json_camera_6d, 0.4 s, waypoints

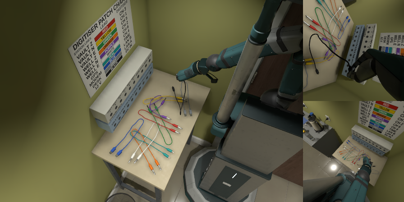R 155 -134 1152, -9 -14 99, -92 39 -3, 1, tips 16 36 124, 16 58 125, 7 45 62. Base. Camera 2004, -4 -57 -82
{"arm": {"position": [0.155, -0.134, 1.152], "rotation": [0.376, 0.912, 0.161, -0.922, 0.386, -0.033], "gripper": 0.001, "thumb": [0.016, 0.036, 0.124], "index": [0.016, 0.058, 0.125], "middle": [0.007, 0.045, 0.062]}, "base": [0.000, 0.000, 0.000]}

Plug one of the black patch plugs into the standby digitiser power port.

{"arm": {"position": [0.141, -0.106, 1.235], "rotation": [0.543, 0.790, 0.285, -0.829, 0.559, 0.029], "gripper": 0.000, "thumb": [0.017, 0.051, 0.118], "index": [0.019, 0.040, 0.118], "middle": [0.007, 0.045, 0.063]}, "base": [0.000, 0.000, 0.000]}
